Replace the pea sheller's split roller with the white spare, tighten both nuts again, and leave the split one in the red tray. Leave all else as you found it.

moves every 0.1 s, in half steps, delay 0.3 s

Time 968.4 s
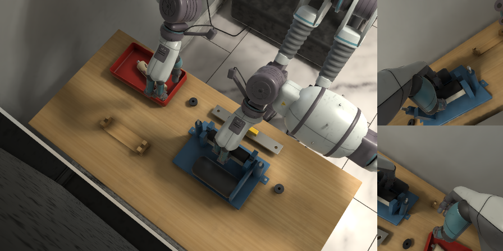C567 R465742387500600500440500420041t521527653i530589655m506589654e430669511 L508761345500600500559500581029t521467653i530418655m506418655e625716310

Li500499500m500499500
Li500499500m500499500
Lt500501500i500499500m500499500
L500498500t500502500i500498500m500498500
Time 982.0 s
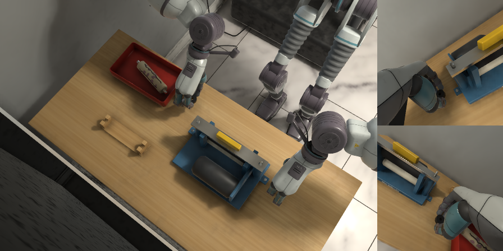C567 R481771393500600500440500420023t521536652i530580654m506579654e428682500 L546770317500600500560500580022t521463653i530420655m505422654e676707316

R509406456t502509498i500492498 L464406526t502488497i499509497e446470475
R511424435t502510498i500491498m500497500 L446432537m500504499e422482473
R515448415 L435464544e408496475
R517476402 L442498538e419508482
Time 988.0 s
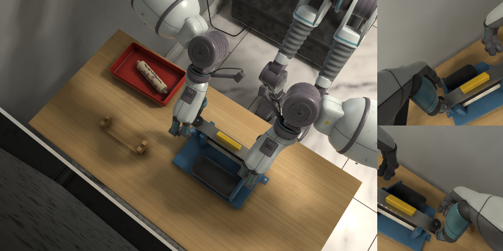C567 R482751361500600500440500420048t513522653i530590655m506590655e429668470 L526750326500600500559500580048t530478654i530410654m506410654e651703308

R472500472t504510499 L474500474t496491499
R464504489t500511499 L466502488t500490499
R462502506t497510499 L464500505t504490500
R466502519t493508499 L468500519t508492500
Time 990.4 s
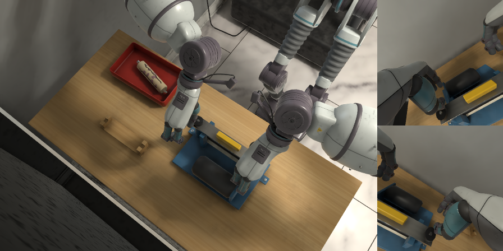C567 R476751358500600500439500421032t521537651i530590655m506590655e429668471 L520750323500600500560500580032t523463651i530410654m506410654e648703308

R534502480t505490502e506494461 L532502481t494510501
R525502470t510495502 L525504470t491507501
R511500464t512501502 L510504462t490501500
R496498462t512507501 L498502461t489494499
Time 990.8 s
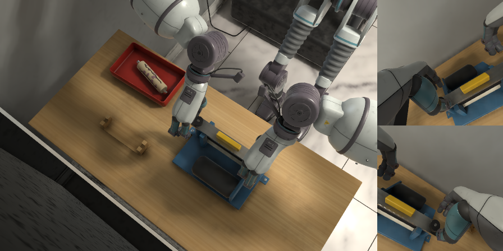C567 R482751360500600500440500420047t510523652i530590655m506590655e429668470 L526750325500600500559500580046t533476654i530410654m506410654e651703308

R482500463t511513500 L484502465t488488499
R469502471t506517499 L471502468t490482498
R454502481t500516498 L455502479t498482498
R446502498t497507499 L446500498t502488499e446498492
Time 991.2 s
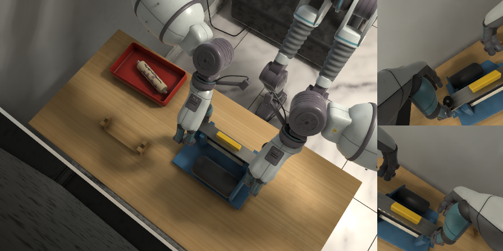C567 R484751354500600500440500420056t524513654i530590655m506590655e430667463 L528750320500600500559500581059t522489654i530410654m506410654e656702309

R454500529t495500500 L456500528t504498500
R472498551t496497501 L474498550t505503501
R490498540 L490500540t504505501
Rt499498500
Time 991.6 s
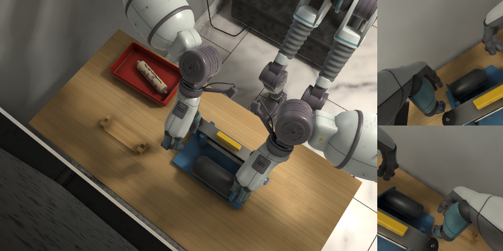C567 R475751351500600501440500420040t525529653i530590655m506590655e430668465 L519751316500600501560499580039t517469652i530410654m506410654e649703308

R501502498
hold
hold
hold
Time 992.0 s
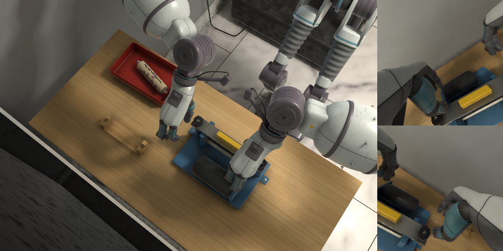C567 R473751358500600500440500420044t522526653i530590655m506590655e428669474 L517750323500600500559500580043t521474653i530410654m506410654e643704307

R499498504e499494504 L499498504
R499498504e501492504 L499498502
hold
hold
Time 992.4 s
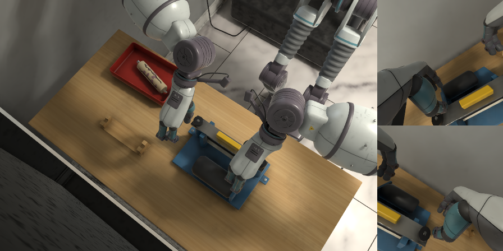C567 R473751358500600500440500420044t522526653i530590655m506590655e428669474 L517750323500600500559500580044t521474653i530410654m506410654e643704307

L501506502
hold
R510498514 L512498515
R533500539 L534498541
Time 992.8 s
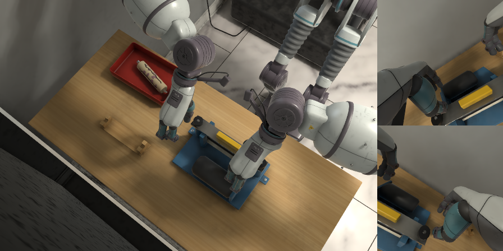C567 R473751358500600500440500420044t522526653i530590655m506590655e428668474 L517751323500600500559500580044t521474653i530410654m506410654e643703307

R545500538 L546500539
R545500506 L543500507
R536500472 L536500472e545486505
R532502456 L530502457
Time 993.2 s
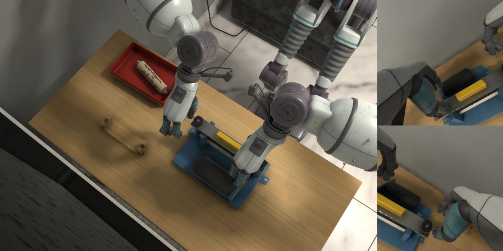C567 R477751363500600500440500420044t522526653i530590655m506590655e428668476 L520750328500600500560500580044t521474653i530410654m506410654e645703308

R520502457 L519502456
R506500461t508507500e505492465 L507500457t494494499
R493500460t513512500e505492474 L493500458t490489499
R483500459t516518500 L482502457t488483498
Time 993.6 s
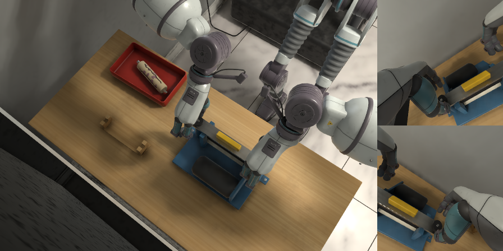C567 R483751359500600500440500420052t513518653i530590655m506590655e429668469 L527750325500600500560500580051t528482654i530410654m506410654e653702309

R491500459498496501500t519524500 L490502457498494501500t487477498
R514500461498486501500t521533500 L516504458498484501500t486469497
R534500479498478501500t523540499 L537504476498476501500t486462496
R543502505498476501500t523545497 L549506503498472499500t485457495e515498502
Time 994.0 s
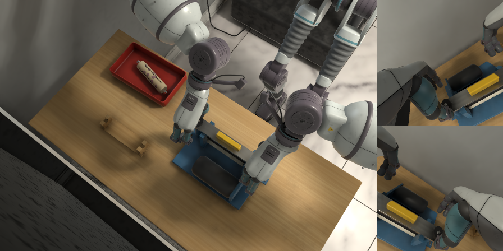C567 R482751355500600501441501419067t510503652i530590655m506590655e430667465 L526750321500600501559499581066t529497654i530410654m506410654e654702309

R525506541500474500500t504519496 L526510543500474500500t499482497e479506497
R489500569499472498500t492492501 L487500570499474498500t505507502e431516491
R470498566499478498500t489484503 L468498566499478498500t506515503e417520491
R476498535t492486502 L474496536t505513503
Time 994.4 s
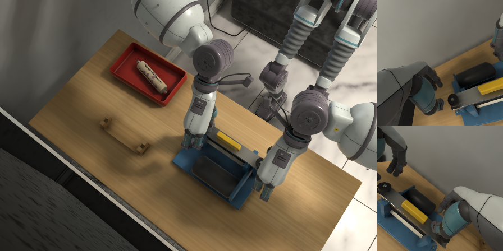C567 R490751353499600500455500411028t533542651i530590655m506590655e430667464 L534751319500600500544500590029t514460650i530410654m506410654e656702309

Rt495492501 L493504504499496498500t503507501
Rt498497500
Lt500501500
hold
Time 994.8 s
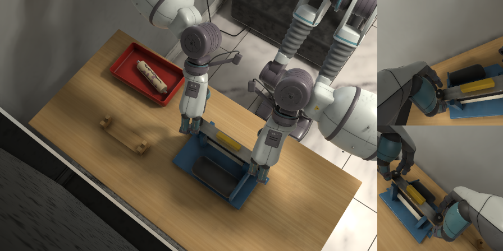C567 R485751365500600499466499406042t522527653i530590655m506590655e428668479 L529750330500600500533500594042t521473653i530410654m506410654e645705308

R495498505 L496496507
R495500503 L495498505
R496500501
hold
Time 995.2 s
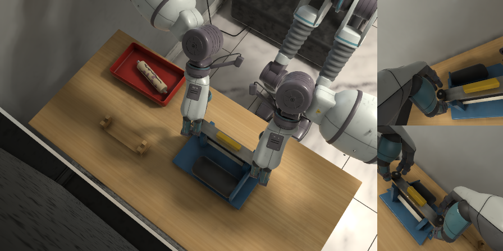C567 R486751364500600500466500406044t521525653i530590655m506590655e428668479 L530750329500600500533500595044t521475653i530410654m506410654e644705308

hold
hold
Rt500502500i500498500m500498500 Lt500498500i500501500m500501500
Rt500505500i500495500m500494500 Lt500495500i500505500m500505500
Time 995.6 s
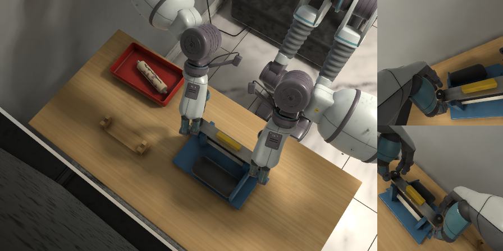C567 R485751364500600500466500406044t521525653i530590655m506590655e428668480 L529750329500600500533500595044t521475653i530410654m506410654e644705308

Rt500508500i500491500m500491500 L500500500t500492500i500508500m500508500
Rt500510500i500490500m500490500 Lt500490500i500510500m500510500
Rt500510500i500495500m500494500 Lm500506500
Rt500503500i499500500m500495500 Lt501492498i500506498m500502499
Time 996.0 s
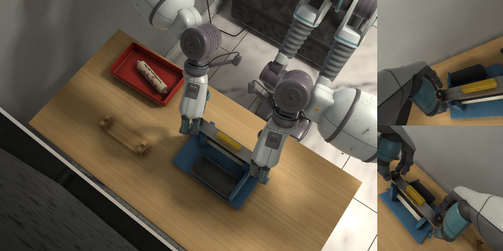C567 R485751364500600500466500406037t521529653i530587655m506586655e428668480 L529750329500600500533500595038t521471653i530413654m506413654e644705308

Rt501504499i499493498m500498499 Lt502480493i500514495m500505497
Rt502520493i499482494m500493496 L501500502t504467487i499522492m501510496
Rt504534486i500472490m500489495 Lt504468487i499522492m501510496
Rt504536485i500471489 Lt504467487i499524491m501512496
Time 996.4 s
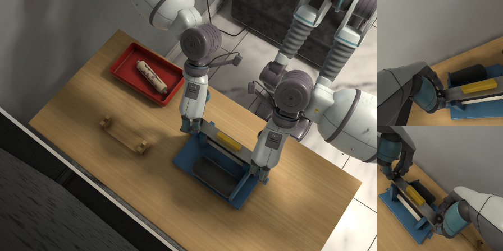C567 R485751364500600500466500406024t521536653i530583655m506577655e428668480 L529750329500600500533500595023t522463653i530420654m506420654e644705308

R500500500t504531488i499474491m501493498 L500498500500502500500
R502500499500508500500t504528490i498475492m501497499 L500498500500508500500t503467487
R502500499500516500500t504530489i497474491 L500498500500516500500
R502500499500522500500t504527490i498477492 L500498500500522500500
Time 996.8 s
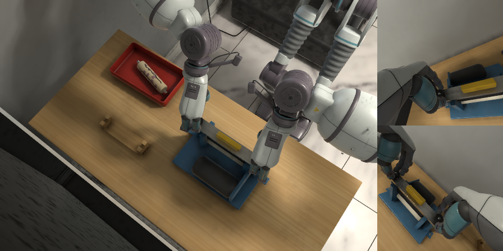C567 R485751364500600500466500406016t521539652i532581655m506571652e428668480 L529751329500600500533500594020t522461652i530421654m506421654e644705308

R502500499500522500500t505523492i498480493m500498499e502496477 L500498500500522500500t502473490i500520493m500510496
R500500500500522500500t505518495i499483495m500499500 L500498500500522500500t502474491i500519494m500509497
R500500500500522500500t505515496i499485496m500499500 L500498500501522502500t501471489i499521493
R500500500502522499500t505513496i499486496m500500501 L500498500501522502500t501468487i499523492m501510496
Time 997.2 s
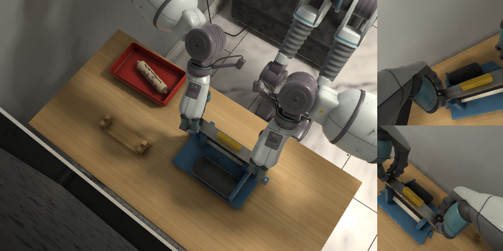C567 R486751364500600500455500411017t519539652i531581655m506572652e428669477 L529750329501600499544500590019t523461652i530421654m506422654e647704308

R500502500502522499500t506515496i498485496m500499500 L500500500500522500500i499524491
R500502500500516500500t507516495i498484495m500498499 L498500501500518500500t499469487i500523491e519488501
R500500500501510502500t508519494i498483494m500497498 L498498501502512499500t498470488i499522492m501508496
R498500501501508502500t509520494 L498498501502508501500t497471489
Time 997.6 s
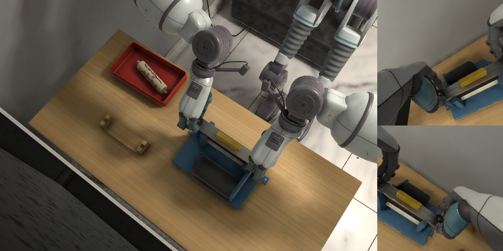C567 R486751364500600500442500418019t518538652i531580655m506574654e429668473 L530750329500600499557500582018t525461652i530421654m505423653e652703309

R498500501500498500500 L498500501500498500500
Rt510520494 Lm502507497
Lt496471489
hold
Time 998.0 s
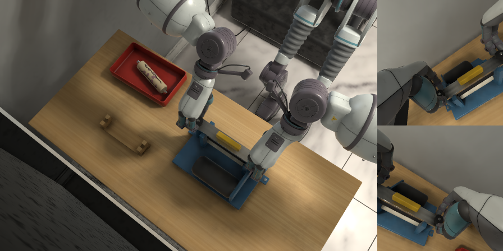C567 R486751364500600499436499423018t517538652i530579655m506573653e429669470 L530751329500600500563500578018t525461652i529421654m505424653e655702309

hold
Rt505511497i500490497m500499500 Lt498484494i500512496m501504498
Rt501501500i500499500m500499500 Lt500498500i500501500m500501500
Rt500499500i500501500m500501500 Lt500501500i500499500m500499500
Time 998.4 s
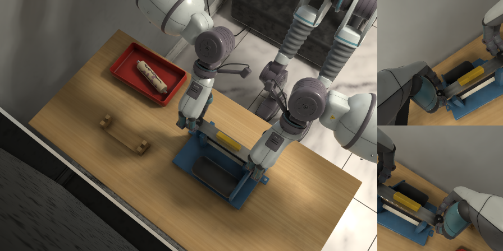C567 R485751364500600499439499421018t518538652i530580655m506573652e429669471 L529750329501600499561500580018t525461652i529421654m506423653e654702309

hold
Rt501500500i500501500m500502500 Lt499500500i500499500m500499500
Rt501499500 Lt499500500m500499500
Rt501496500i500504500m500505500 Lt499504500i500496500m500496500
R500496500t502491500i499509499m500511501 L500496500t498510500i500491500m500490500
R500480500t503492500m500512501 L500482500t497510500i501492500m501489500
R500462500t502495501i500503500m500509501 L502462499t498506500i501496500m500494500
R499436502 L504438501t498502500i501500500
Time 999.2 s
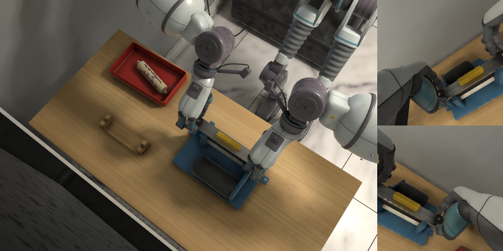C567 R485751364500600499438499421025t518534652i530583655m506576653e429669471 L529750329501600499561500579025t525464653i529417654m505419654e654702309

R498418507499504498500e503458518 L508420500500502500500
R492412517500510500500t501500500 L519412495500510500500
R484422527502516499500 L532422489500516500500
R477450539502522499500 L548448485500522500500e574466513
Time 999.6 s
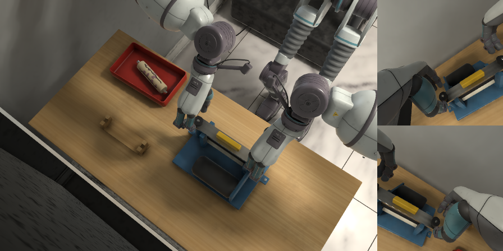C567 R485744364500600499438499421042t520526653i530590655m506588654e429666473 L530743329501600499561500579043t522473653i530410654m505410654e654699308

R472472543502526499500 L555470481501526502500e593474523
R474490540502524499500e500494529 L549490483502524501500
R479496529502518501500e500494516 L536496486502518501500
R490502515e500496506 L519500493
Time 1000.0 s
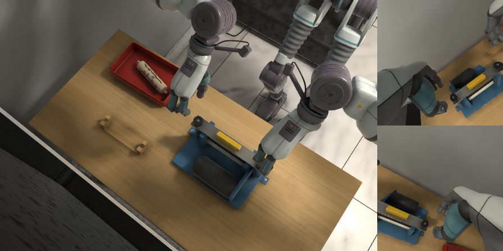C567 R482728369501600499430500428042t521527653i530589655m506589654e429658479 L536728327500600499569501573043t521474653i530411654m505410654e662691309

Re500496500
R498502501
hold
hold
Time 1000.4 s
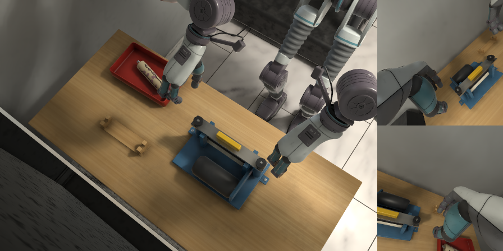C567 R478727376500600500422500438042t521527653i530589655m506589654e429658483 L544726325499600500578501563043t521474653i530411654m505410654e676689313

L500500500
R501500498 L501502498
R503502495 L503504495
R503502495 L503504495
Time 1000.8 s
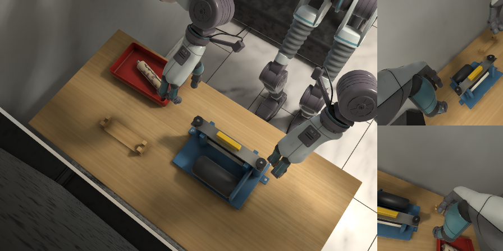C567 R478727376500600500422500438042t521527653i530589655m506589654e429657483 L543726325499600500577501563043t521474653i530411654m505410654e676689313

hold
hold
hold
hold
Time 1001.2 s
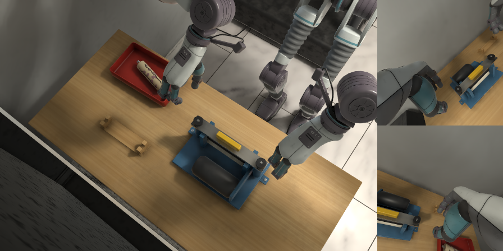C567 R478728375500600500422500438042t521527653i530589655m506589654e429657482 L544727324499600500577500563043t521474653i530411654m505410654e677689314

hold
hold
hold
hold
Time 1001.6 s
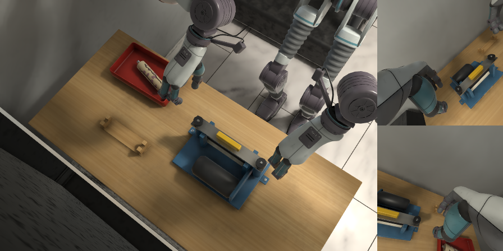C567 R478727375500600500422500438042t521527653i530589655m506589654e429657482 L544727324499600500577500563043t521474653i530411654m505410654e677689314

hold
hold
hold
hold
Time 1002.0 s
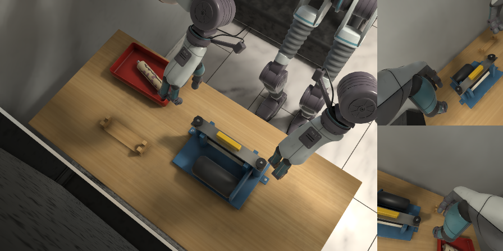C567 R478727375500600500422500438042t521527653i530589655m506589654e429657482 L544727324499600500577500563043t521474653i530411654m505410654e677689314

done
